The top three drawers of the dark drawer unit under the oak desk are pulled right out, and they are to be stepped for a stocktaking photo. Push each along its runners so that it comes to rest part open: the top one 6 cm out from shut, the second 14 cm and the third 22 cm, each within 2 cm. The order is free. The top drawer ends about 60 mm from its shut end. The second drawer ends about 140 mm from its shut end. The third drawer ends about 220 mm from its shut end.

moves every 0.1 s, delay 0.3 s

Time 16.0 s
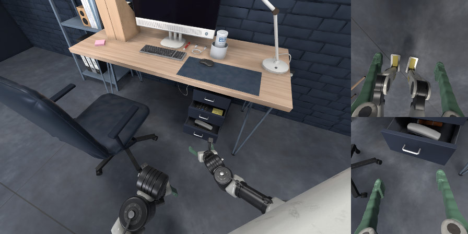C551 R539717362491571570599500512124e592630254 L483680281500600500593500537124e442631204

hold
hold
R499500500
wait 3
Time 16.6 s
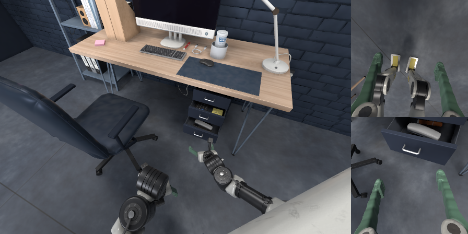C551 R539717362491571570599500512124e592630254 L483680282500600500593500537124e442631204

hold
hold
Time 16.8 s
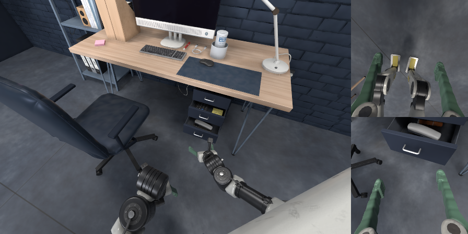C551 R539717362491571570599500512124e592630254 L483680282500600500593500537124e442631204

hold
hold
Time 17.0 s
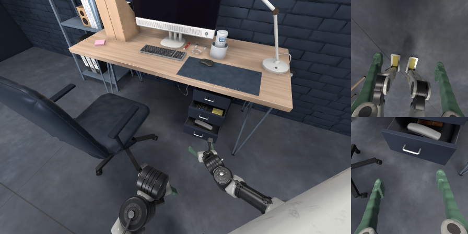C551 R539717362491571570599500512124e592630254 L483680282500600500593500537124e442631204

hold
hold
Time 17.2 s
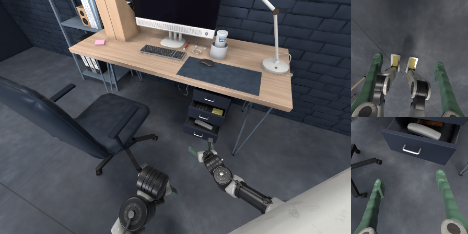C551 R539717362491571570599500512124e592630254 L483680282500600500593500537124e442631204

hold
hold
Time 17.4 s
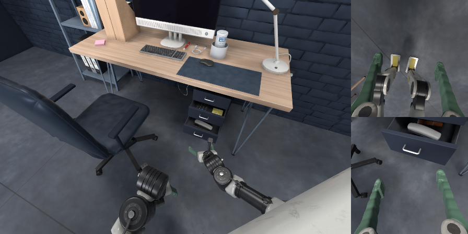C551 R539717362491571570599500512124e592630254 L483680282500600500593500537124e442631204

done
